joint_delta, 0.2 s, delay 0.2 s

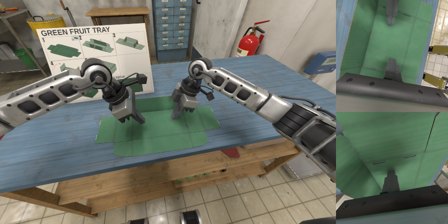R joints 57 30 -58 90 -101 89 -44, 466 -82 16, -7 37 -93, -100 -8 4, 0. L joints 69 35 -72 104 -97 78 -21, 430 45 53, 2 -38 -92, -100 -6 1, 0. Torso joints 358. Base. Head -7 47. Camera 119 -10 412, 68 -9 -73, -13 -99 0

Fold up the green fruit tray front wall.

R493497494491497494494500 L511478439661434591712501
